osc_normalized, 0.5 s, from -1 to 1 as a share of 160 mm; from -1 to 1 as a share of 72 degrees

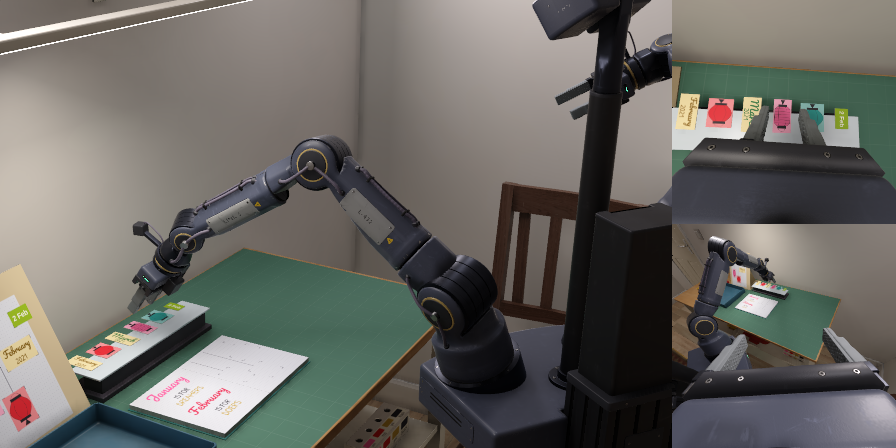R 326 -201 504, 32 82 -47, 93 -36 0, 110. L 550 650 111, 46 35 -82, 60 -80 0, 43. Base. Camera -1284 1041 984, 85 -38 -35, -40 -91 2

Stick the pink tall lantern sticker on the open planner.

[-0.002, 0.001, 0.001, 0.000, 0.000, 0.000, -1.00, 0.009, 0.007, -0.094, -0.004, -0.001, 0.012, 0.22, 0.000, 0.000, 0.000]
